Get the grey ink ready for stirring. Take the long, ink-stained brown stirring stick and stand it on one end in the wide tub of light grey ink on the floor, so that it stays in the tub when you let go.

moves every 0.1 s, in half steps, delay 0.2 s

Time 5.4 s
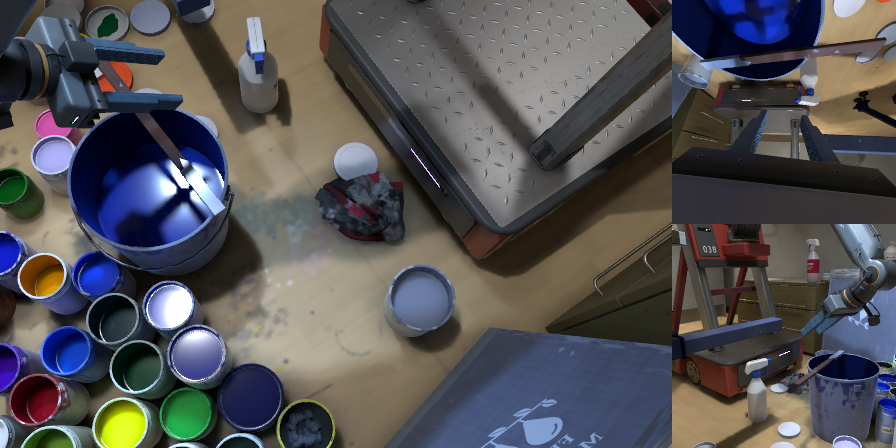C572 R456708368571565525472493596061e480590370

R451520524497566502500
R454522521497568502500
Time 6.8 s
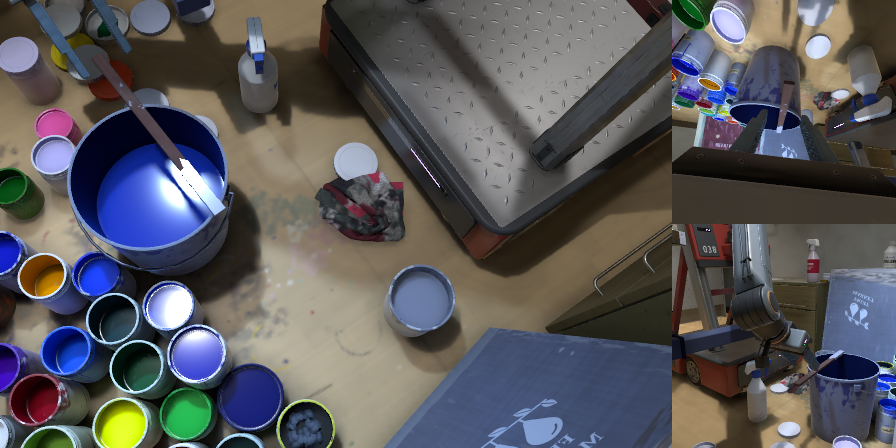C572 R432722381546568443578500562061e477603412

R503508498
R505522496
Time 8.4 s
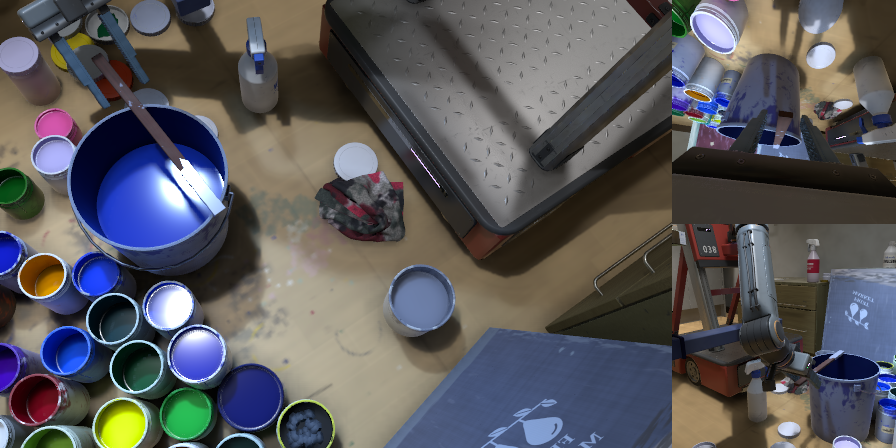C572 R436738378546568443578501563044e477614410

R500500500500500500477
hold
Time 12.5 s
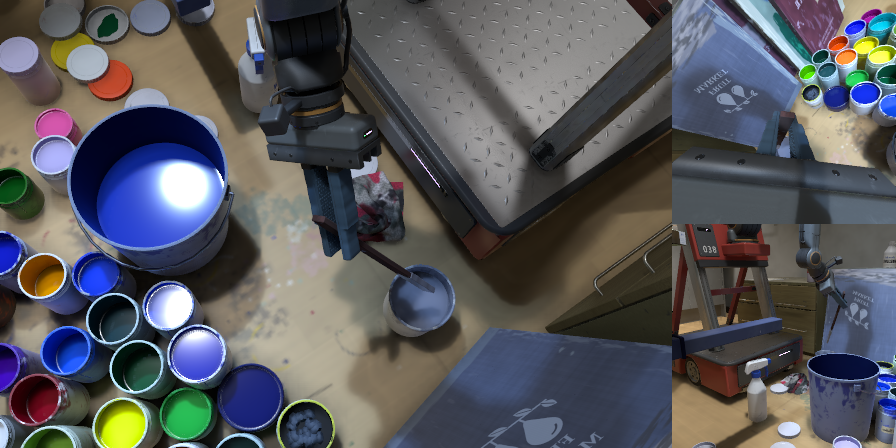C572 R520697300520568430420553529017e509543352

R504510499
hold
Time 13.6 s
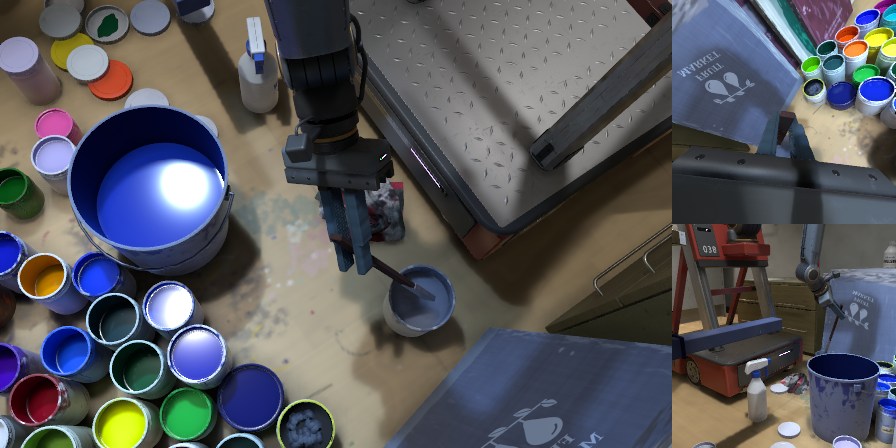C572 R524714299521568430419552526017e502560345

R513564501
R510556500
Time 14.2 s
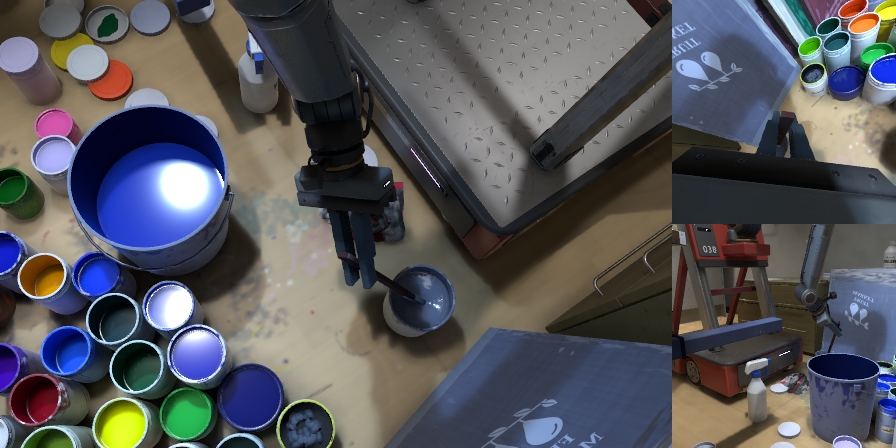C572 R528733299521568430419552526017e497580338

R504520499
R503512500
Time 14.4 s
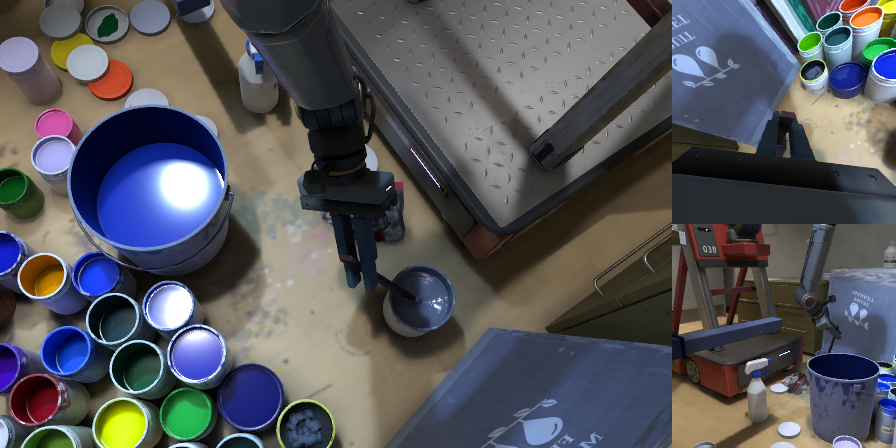C572 R529736299521568430419552527017e497584337

hold
hold
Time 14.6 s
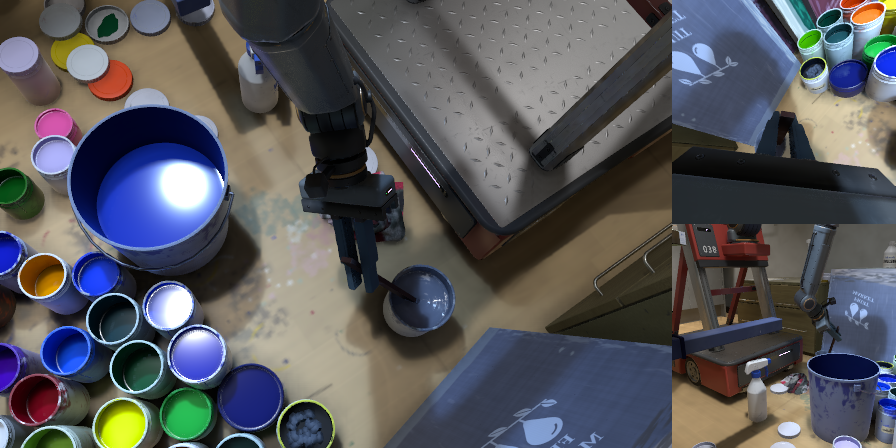C572 R529737299521568430419552527017e497585337

hold
R499498498500500500540
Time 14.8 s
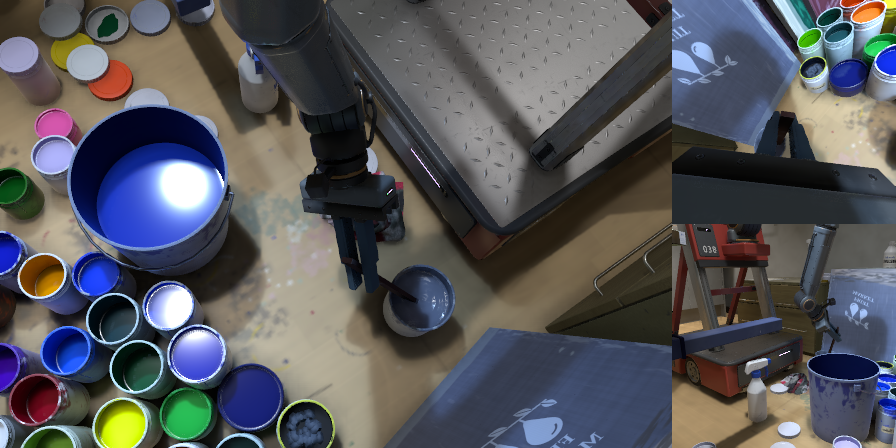C572 R530737299521568430419552527017e497585337

R499498498500500500540
R500500500500500500540
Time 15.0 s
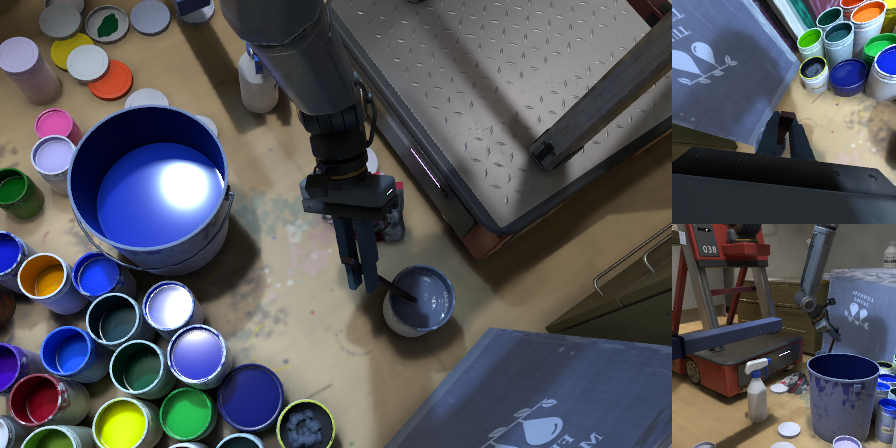C572 R529737299521568430419552527017e497585337

R501500502500500500540
R500500500500500500540
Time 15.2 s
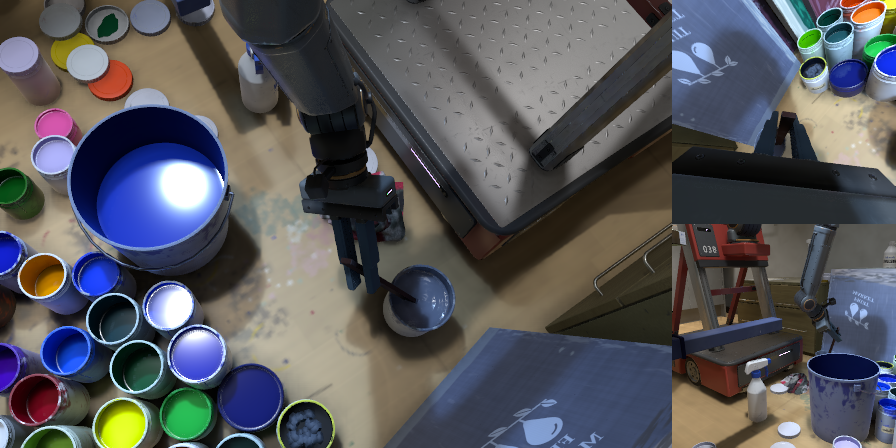C572 R529737299521568430419552527043e497585337

R500500500500500500533
R500500500
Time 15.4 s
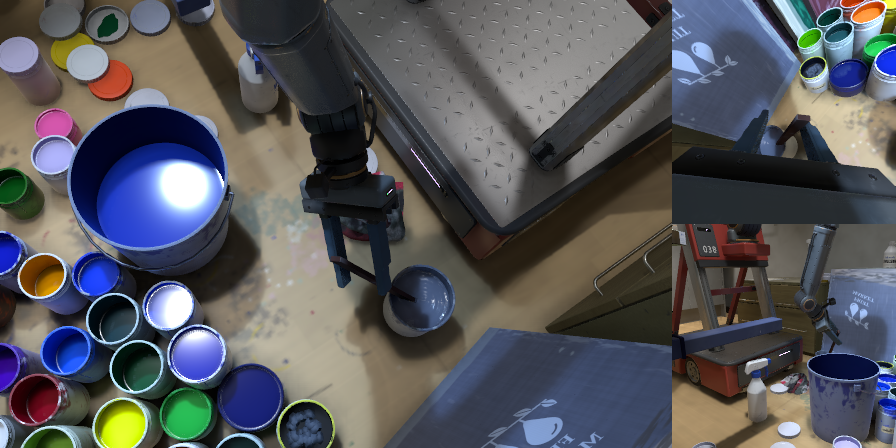C572 R529737299521568430419552527057e497585337

hold
hold
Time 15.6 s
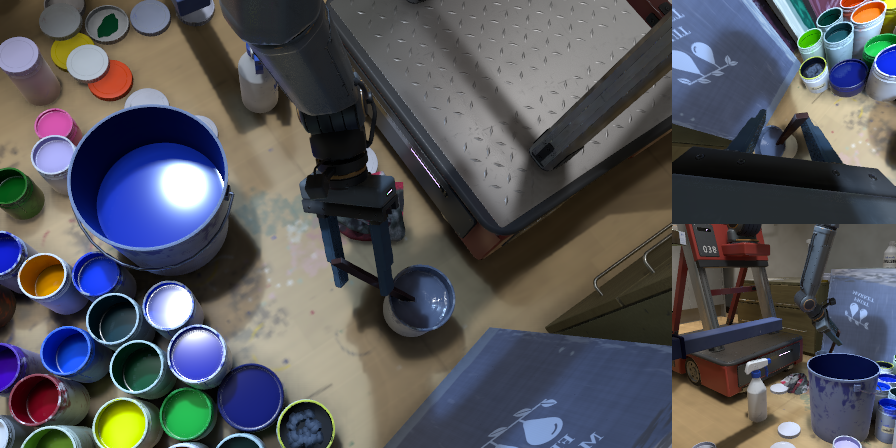C572 R529737299521568430419552527087e497585337

hold
R498496504
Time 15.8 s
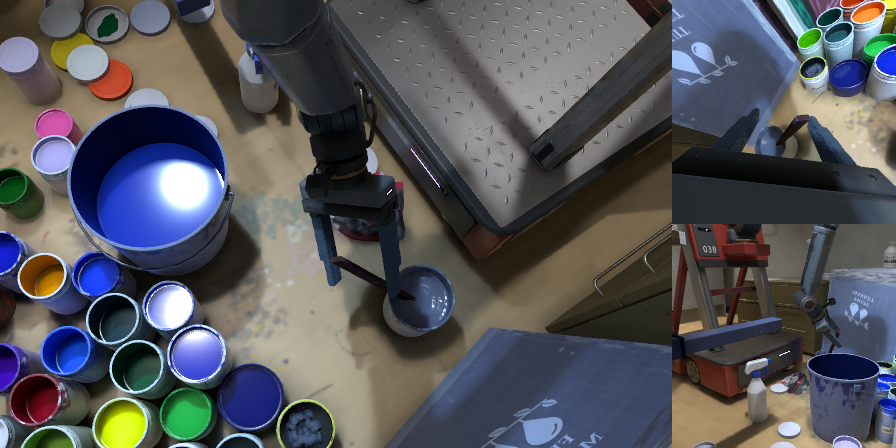C572 R529737299521568430419552527090e497585337

R496484515
R491468529
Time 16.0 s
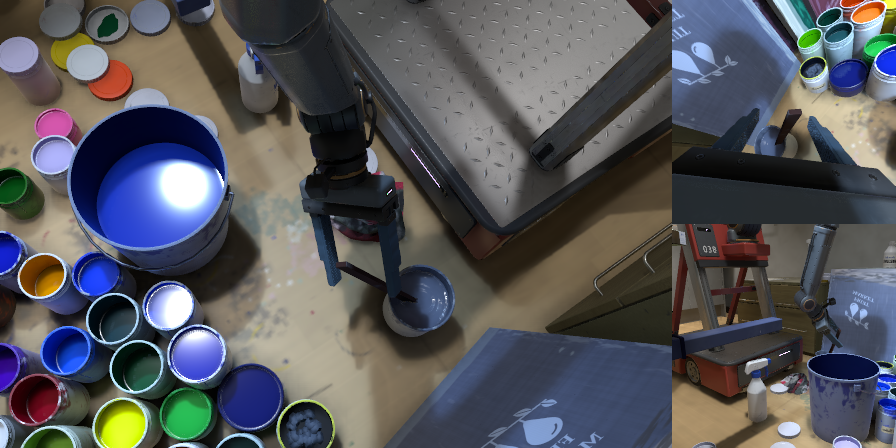C572 R529737299521568430419552527090e497585337

R489452543
R485436551
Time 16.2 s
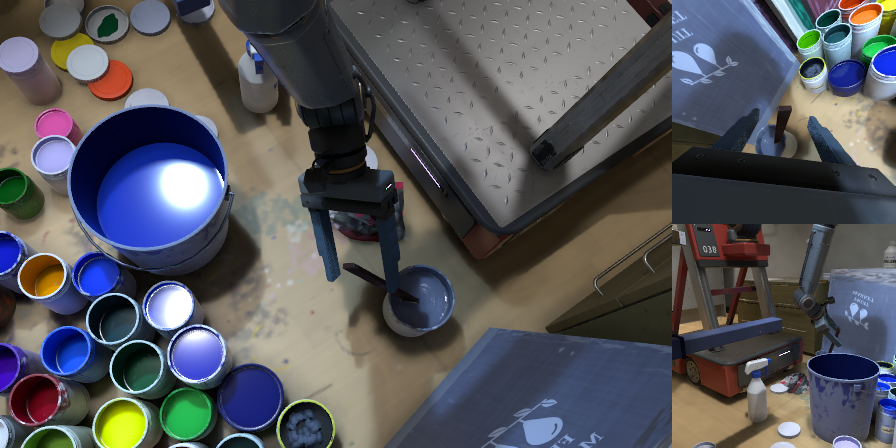C572 R528734302521568430419552527090e495582340

R485426551
R485422548
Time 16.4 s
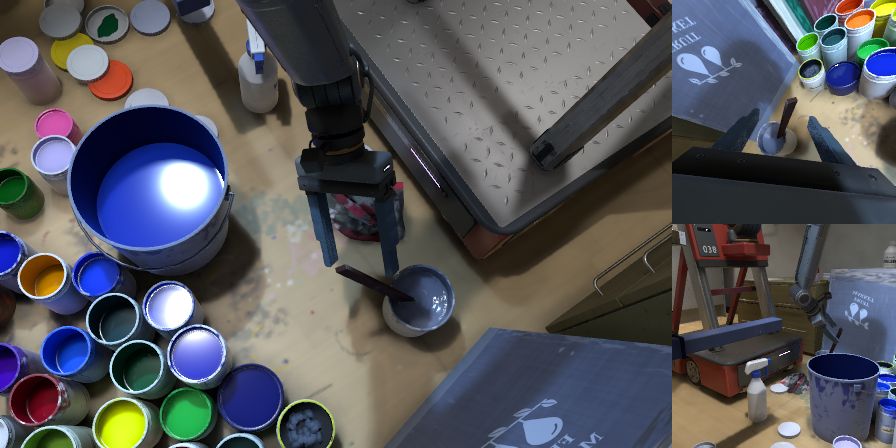C572 R527727308520568430419552527090e493575347

R490424540
R492430530
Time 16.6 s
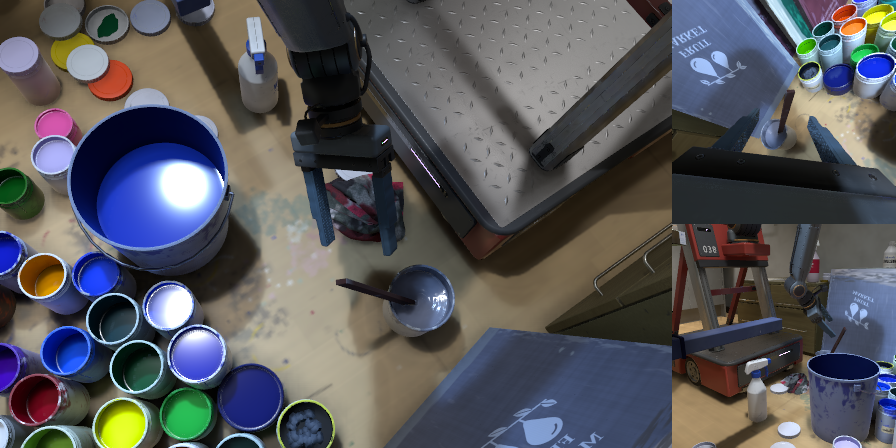C572 R525719313520568430419552527090e493566355

R494446519
R497462512
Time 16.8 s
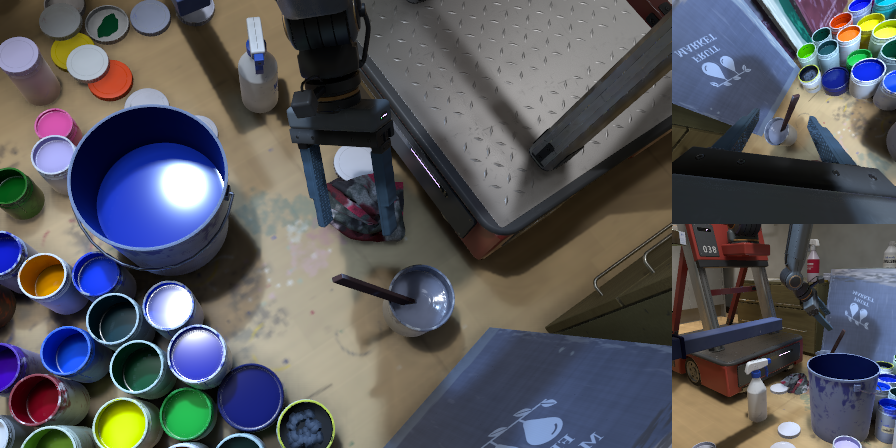C572 R524711317520568430419552527090e494558360

R499482506
hold
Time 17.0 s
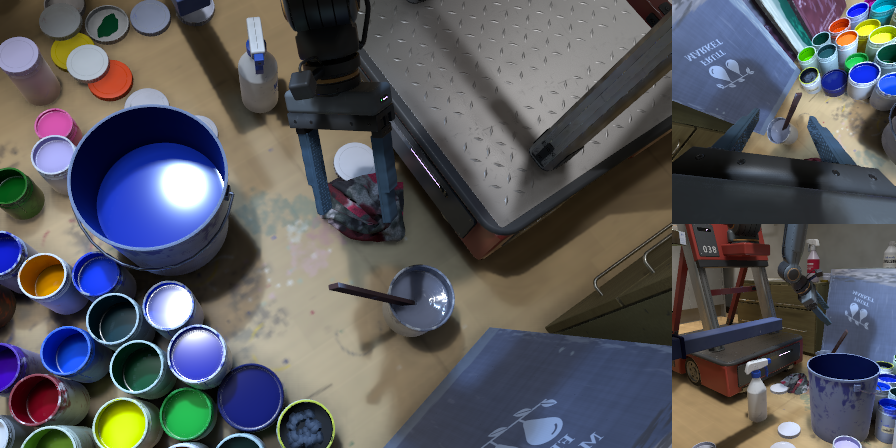C572 R524707318520568430419552527090e496553363

hold
hold
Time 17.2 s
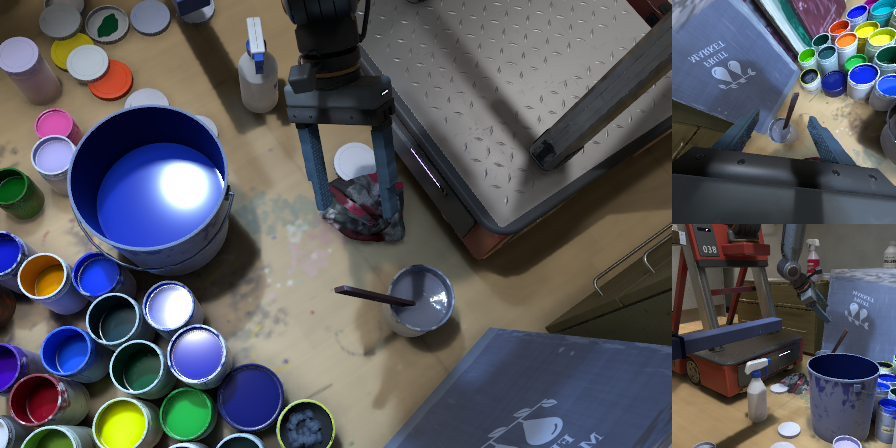C572 R524706318521568430419552527090e496553363

hold
hold
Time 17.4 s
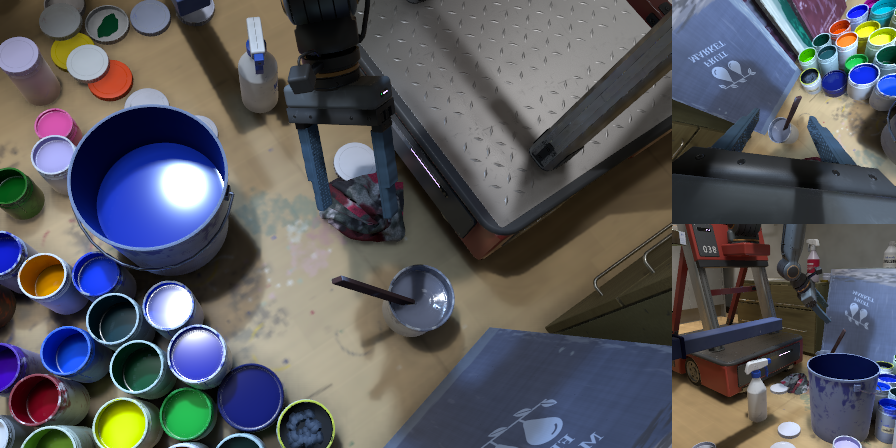C572 R524706318521568430419552527090e496553363

hold
hold
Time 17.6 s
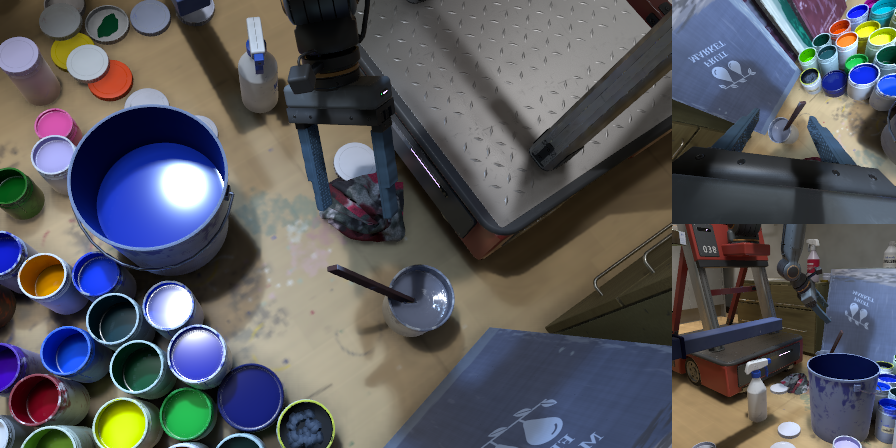C572 R524706318521568430419552527090e496553363

hold
hold
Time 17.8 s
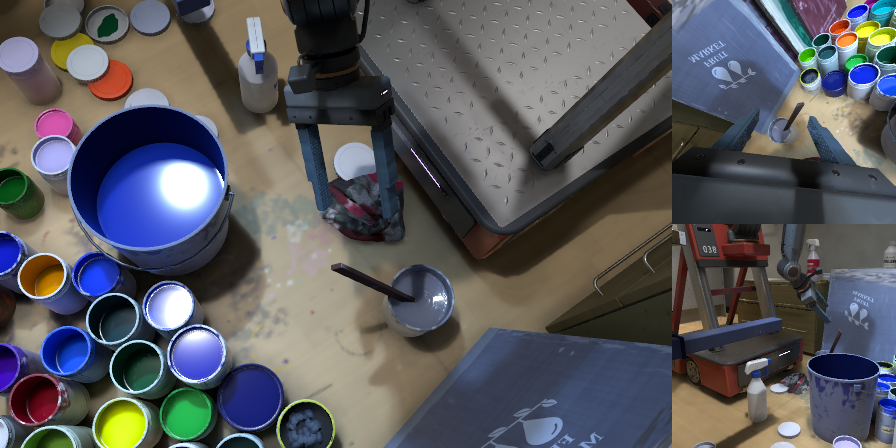C572 R524706318521568430419552527090e496553363

hold
hold
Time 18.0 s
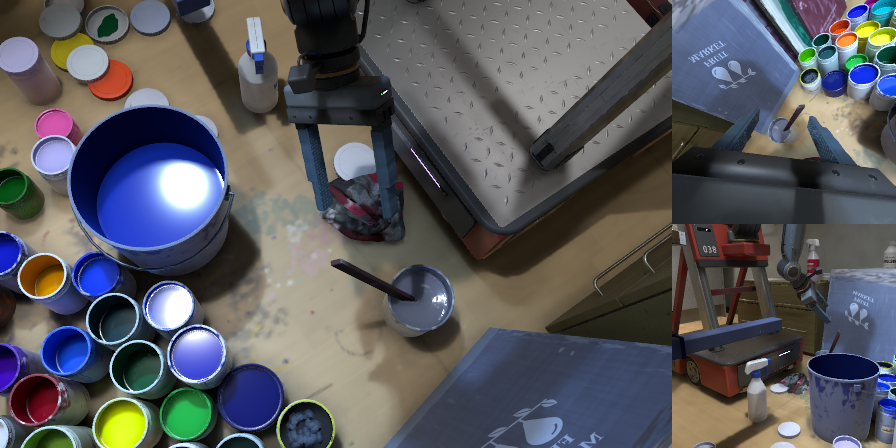C572 R524706318521568430419552527090e496553363

hold
hold
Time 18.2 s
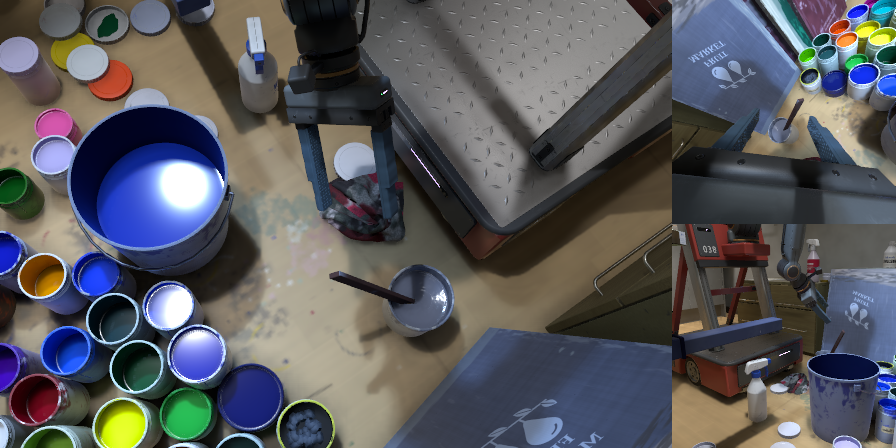C572 R524706318521568430419552527090e496553363

hold
hold
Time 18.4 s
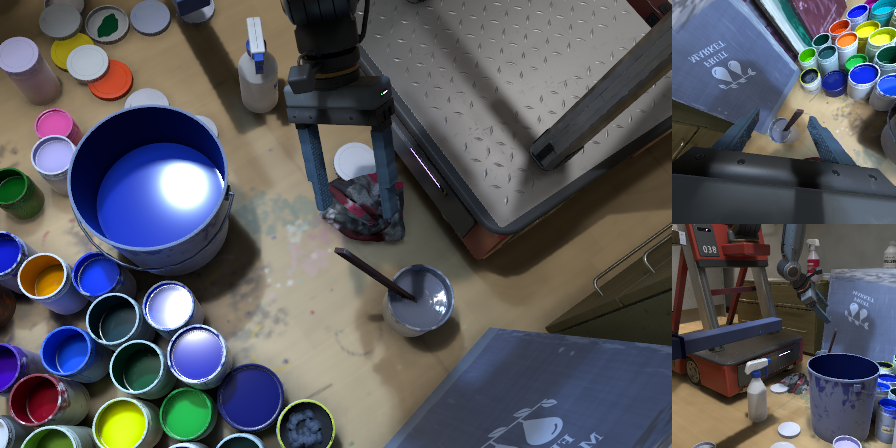C572 R524706318521568430419552527090e496553363

hold
hold
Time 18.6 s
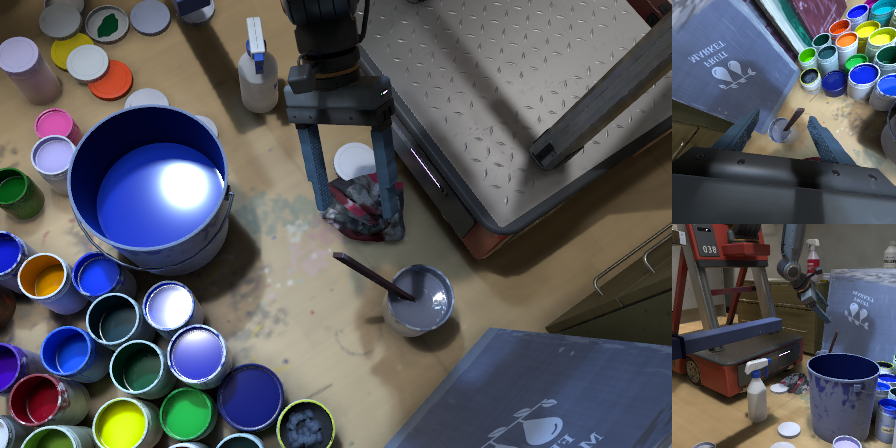C572 R524706318521568430419552527090e496553363

hold
hold
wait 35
done
